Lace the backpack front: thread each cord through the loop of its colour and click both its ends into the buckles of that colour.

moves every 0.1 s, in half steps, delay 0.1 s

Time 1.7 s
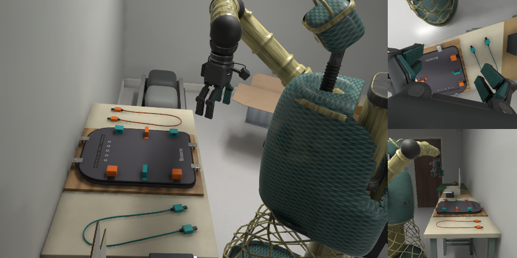C529 R530620499501600500453500412112e544570618

hold
B500500506
B500500521
R501500497 B500500539
B500500551
B500500554
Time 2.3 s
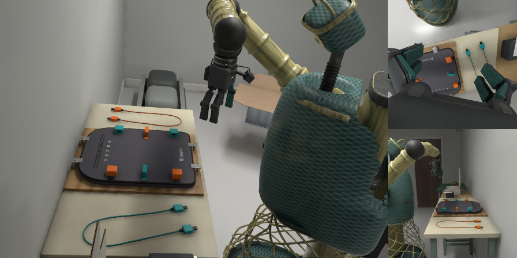C529 R534620488501600500462500407112e536570608

B500500547
B500500531
B500500513
R499500503
hold
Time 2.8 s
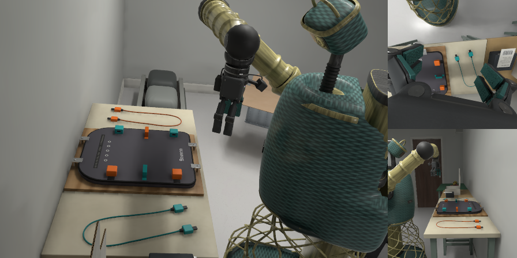C529 R539620478501600500472500404112e529570598

hold
hold
hold
hold
Re490514499
Re478534495
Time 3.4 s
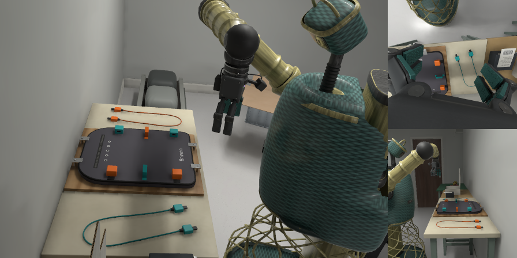C529 R539620478501600500472500404112e528571598

Re469546491
Re468550490
Re469550489
Re471552488
Re472554485
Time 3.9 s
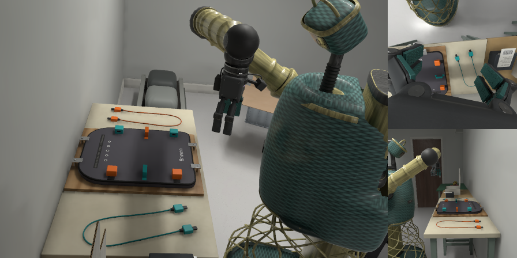C529 R539620479501600500472500404112e520585595

R497506499500508500460
R489518497500526500460
R482534495499546498460
R472552489496568498460
R464562487496584498480
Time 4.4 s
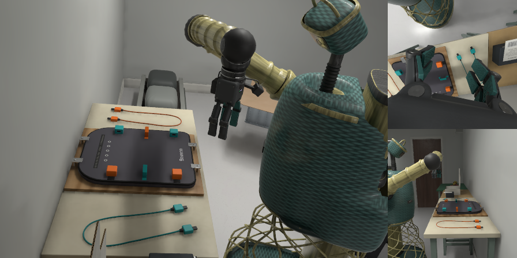C529 R536626477501600499448500415065e518587596

R464564487496590498500
R465566486496590498500
R464568487494592499500
R464566487494592499500
R464566487494592502500
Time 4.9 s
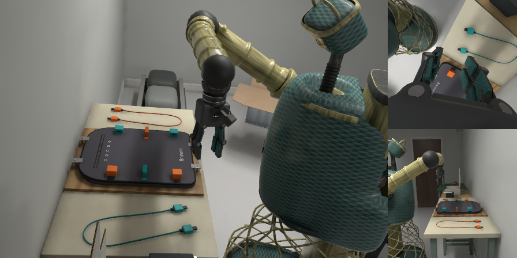C529 R526644474501600495401500483050e521583597

R461568487495592503500
R462566488495590503500
R461566487495590503500
R461570487495590503500
R460576485495586503500
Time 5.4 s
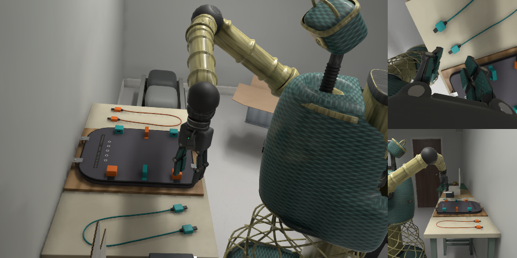C529 R515663471494600493424500565050e524576590

R458580486497572502500
R459574488498554504500
R469560489499534503500
R481540493499518503500
R491516496
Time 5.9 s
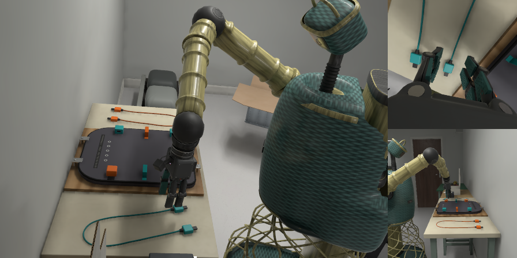C529 R505683467489599496468500595050e524578579

hold
hold
R502500499
hold
R500502500500500500480
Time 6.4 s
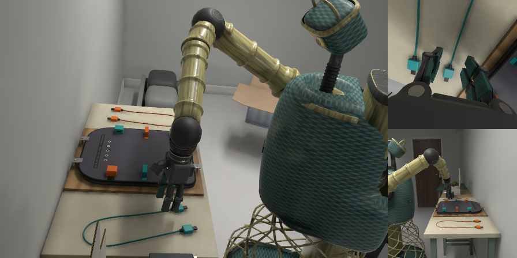C529 R505683467489599496468500595050e524578579

R500510500500498500500
R498524501
R497528499500498500500
R497524499500498500500
R498518501
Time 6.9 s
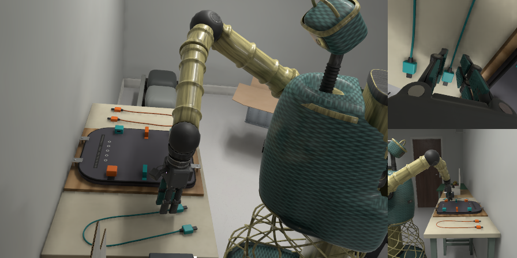C529 R504689467489599496466500594030e522581578

R500512500
R500504500
R500500500
R500498500500500500470
hold
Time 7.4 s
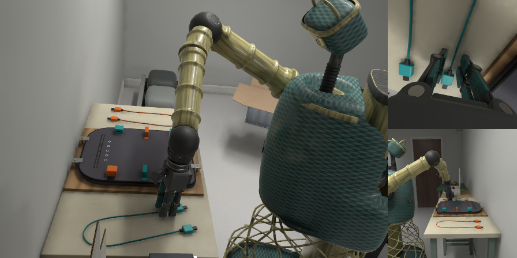C529 R504690467489599496466500594028e522581578

R500500500
hold
R500498500
R496480505
R489458509499502503500
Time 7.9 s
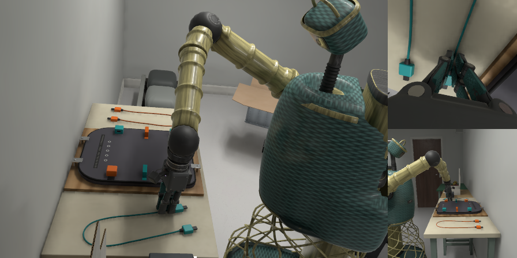C529 R504688467489599496466500594009e522581579

R480432517498504504500
R468414525497504507500
R445424537496508512500
R424448548496514517500
R410472552497516521500
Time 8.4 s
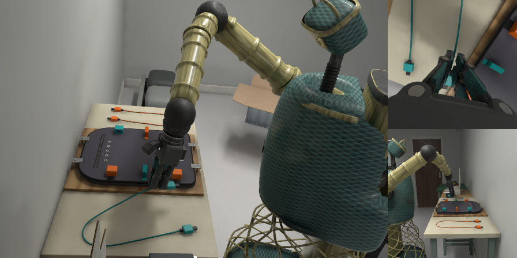C529 R489669477478597494474500597009e527572590

R405486555496516524500
R403494556496516524500
R404496558496516524500
R425510557497514521500
R452524559496512517500
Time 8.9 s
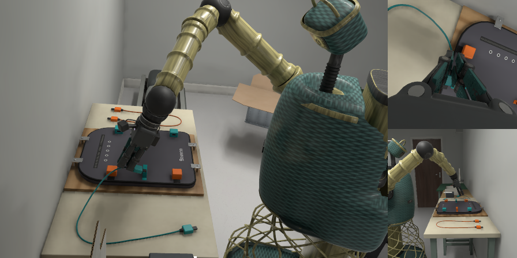C529 R466670493458591495488500599009e530568597

R482532549497508511500
R499532536500504507500
R506520517
R504508507
hold
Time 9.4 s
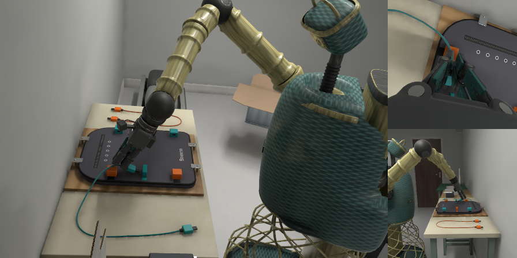C529 R465675499454589496491500600009e531567601

hold
hold
hold
R501498497
hold
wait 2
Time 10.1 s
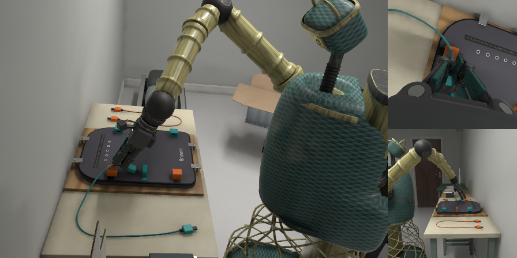C529 R465675499454589496491500600009e531567601

R512504500500502496500
R522508501499502491500
R527510502501502487500
R525512503501500483500
R524518501502500473500
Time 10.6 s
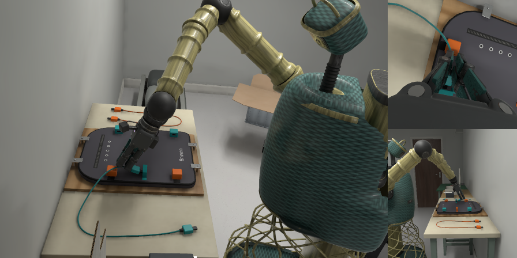C529 R470677499461592497492500600009e530570602

R522520501504500465500
R521516499504500465500
R517512501504500472500
R513506501502500485500
R507504500500500493537
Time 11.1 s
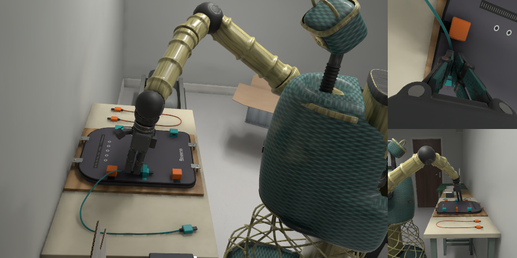C529 R475681500487599499492500600009e523580605

R503500501
hold
hold
R500496500
R497480499
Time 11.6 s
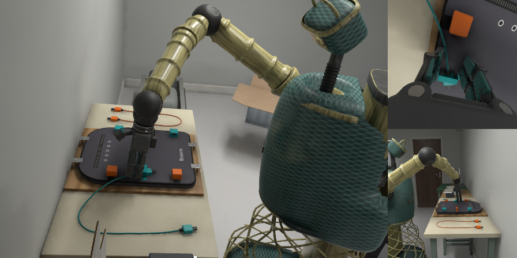C529 R475681500489599499492500600046e523580605

R497462499
R497458499
R502464499500498500497
R520484506501490494500
R544498513502480492500
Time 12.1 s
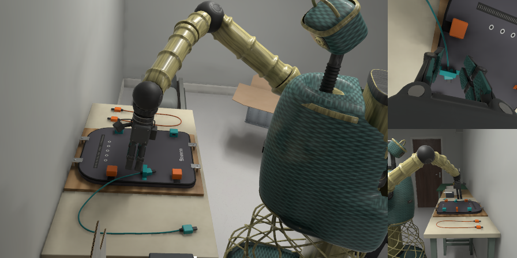C529 R476672500489599499491500600043e525577607

R568508518503470489500
R579508521504466488500
R568508518503470489500
R547504511502478492500
R525502506
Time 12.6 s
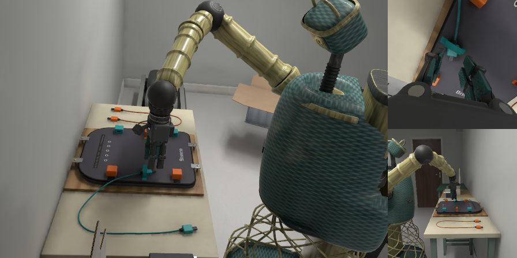C529 R493674505498600499465500594043e526579615

R508500502501498497500
R500500500
hold
hold
hold
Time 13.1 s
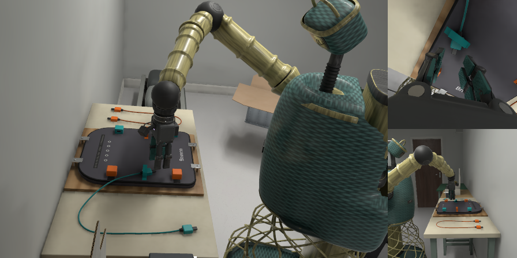C529 R495674505500600500462500593043e526579616

R502516499500506500483
R503532498500510500500
R505534497500512500500
R505528497500510500500
R503518501500506500500
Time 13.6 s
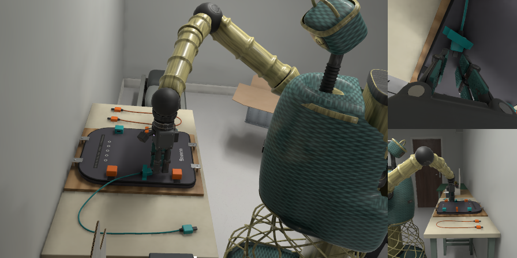C529 R495681504500600500470500595026e525580614

R500510500500502500474
hold
hold
R502500499
R502498499501498497500
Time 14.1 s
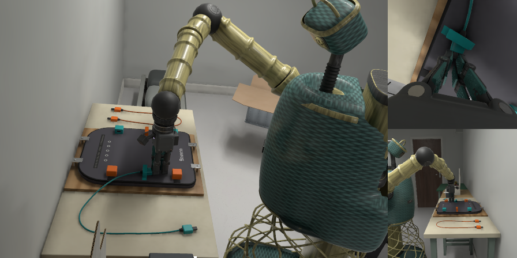C529 R496682505500600500471500596011e524581613

R503490501508492479500
R504480502514482463500
R504476507518464458500
R505476516520446464500
R506478529510434482500
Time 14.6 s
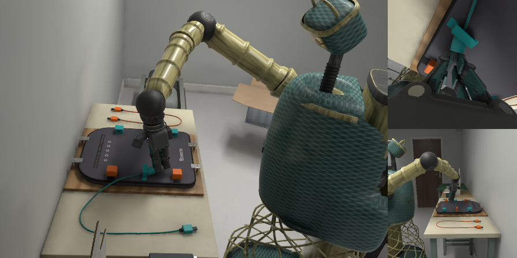C529 R496677506525596516447500585011e519589607

R509486544499430498500
R511488559491428508500
R512492568486430511500
R517500584482438509500
R525506603480448506500e539528645
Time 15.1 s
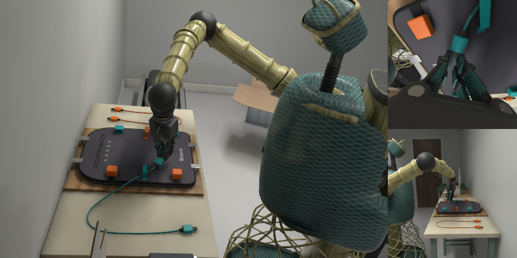C529 R500675523507598518406501535011e523590627

R528512612479458504500e550540655
R528514608482464505500e558544648
R520516592487468501500
R509520575490470499500
R500520557493474500500
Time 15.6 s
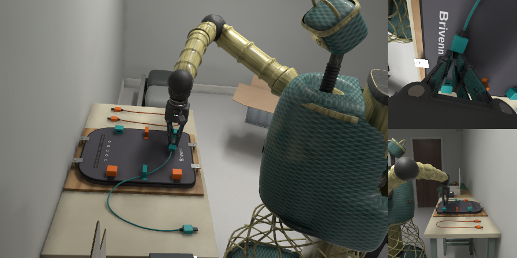C529 R505679550501600503400501501011e537601662

R499516543493480500500
R498510523497488499500
R499508506500496500535
hold
hold
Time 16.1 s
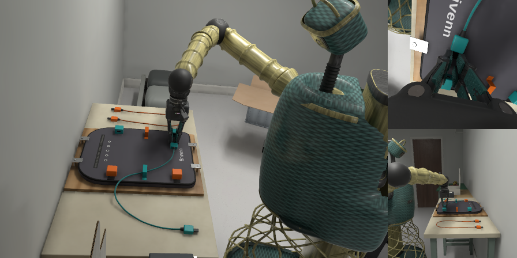C529 R505682555500600500400500491029e541606669

hold
hold
hold
R501484487494506502500
R502470470487512501496
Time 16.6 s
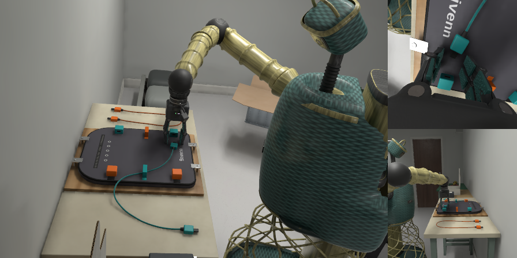C529 R505681554500600498400500493046e541605669

R503472448478518499500
R502486435474522500500
R501506450478518499500
R501518471488510500500e489528502
R500518488e493522504
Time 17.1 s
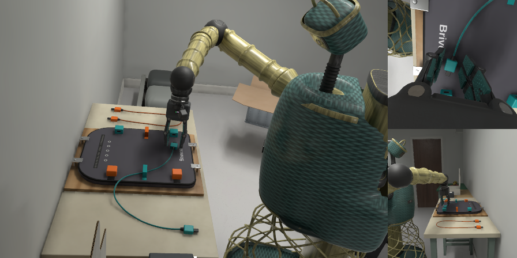C529 R506679542498598481400500508042e539609668

R501512497497500499468e498510501
R500504500e502502503
Re501502502
hold
R499498503500498500500
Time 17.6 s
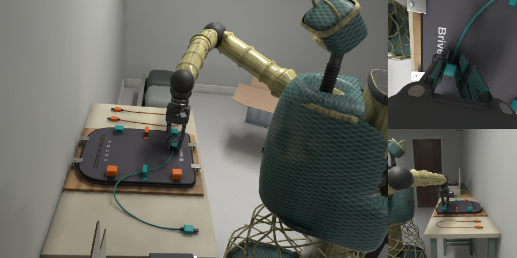C529 R506680542499598480400501508025e538610669

R502494518500482500500
R502490534501470502500
R502494544500476500500
R502500544500488500500
R501502528
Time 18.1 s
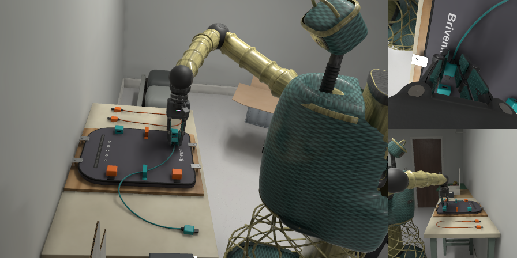C529 R506679551502598480400500491025e544613676

R501500509502500499500
hold
hold
hold
R500500500
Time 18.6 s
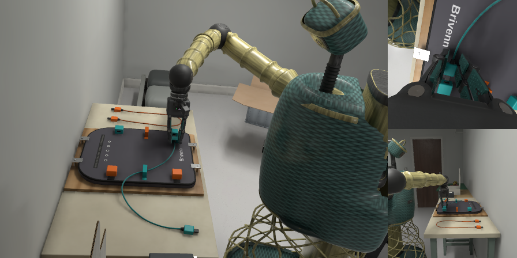C529 R506679552502598480400500491025e545612676

R498500501
R499498503
R500498507
R499498510
R497500511
R499500510
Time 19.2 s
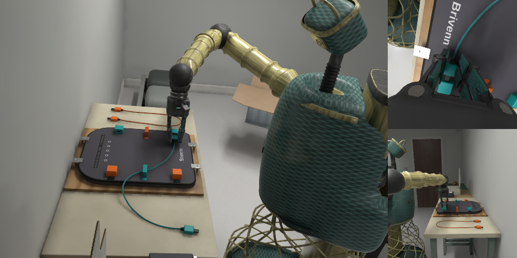C529 R506679554502598480400500491025e546613678

R500500512
R500500514
R498500515
R500500514
R499502517
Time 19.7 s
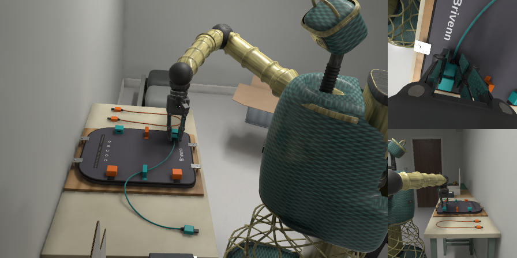C529 R505679556502598479400500491025e548614680

R498502520
R498502523
hold
R499502513
R500502507
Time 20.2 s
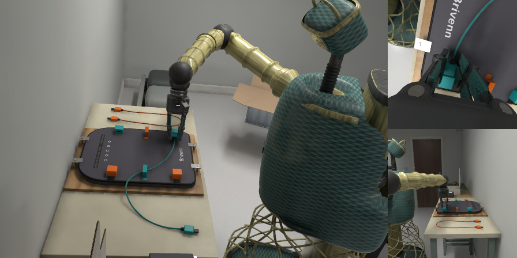C529 R505679557502598479400500491025e549614681

R499502503
R500502500e493500493
R501500494e492504495
R501500494
R500500493
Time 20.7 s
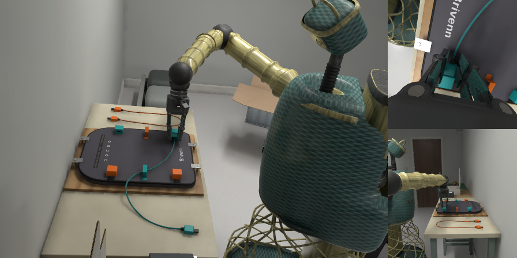C529 R505679557502598480400500491025e548614680

hold
hold
R501500494498500501517
R501496497
R501474494
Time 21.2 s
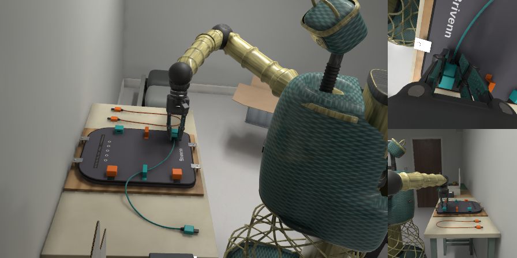C529 R505679556502598481400500491039e547614680

R501452487500498500508
R504452462502486499500
R507466432503470501500
R512486403506458501500
R514496383507452503500e418490393
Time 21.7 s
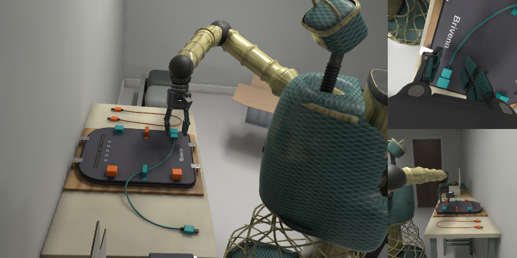C529 R506669546504598482403500476050e539607667

R515502370506450506500e417494380
R514506368504450507500e424496375
R517504369504452507500e432496370
R517504369503452505500
R514504368503452505500
